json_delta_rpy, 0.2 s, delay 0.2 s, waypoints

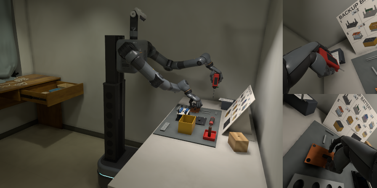R 561 131 31, 6 0 -100, 96 -28 6, 8, tips 17 29 107, 25 63 109, 6 44 75, -13 40 67. L 693 284 244, 2 2 -100, -99 -16 -2, 36, tips 13 -21 123, 26 -72 125, 6 -74 125, -14 -67 121. Base. Camera 654 -1564 613, -31 91 -28, 94 33 3

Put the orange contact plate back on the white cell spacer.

{"right": {"position": {"x": -0.6, "y": -0.5, "z": -13.2}, "rotation": {"roll": 0.1, "pitch": 0.3, "yaw": 0.9}, "thumb": {"thumb_x": -0.8, "thumb_y": 0.0, "thumb_z": -0.2}, "index": {"index_x": -0.2, "index_y": 0.0, "index_z": 0.2}, "middle": {"middle_x": 0.0, "middle_y": 0.0, "middle_z": -0.7}, "ring": {"ring_x": -0.1, "ring_y": 0.0, "ring_z": -0.5}}, "left": {"position": {"x": -0.7, "y": -0.2, "z": 1.0}, "grip": 0.22, "thumb": {"thumb_x": 6.0, "thumb_y": -32.1, "thumb_z": -10.1}, "index": {"index_x": -1.8, "index_y": 20.3, "index_z": -6.2}, "middle": {"middle_x": 0.0, "middle_y": 13.9, "middle_z": -4.8}, "ring": {"ring_x": -0.3, "ring_y": 0.1, "ring_z": 0.0}}}
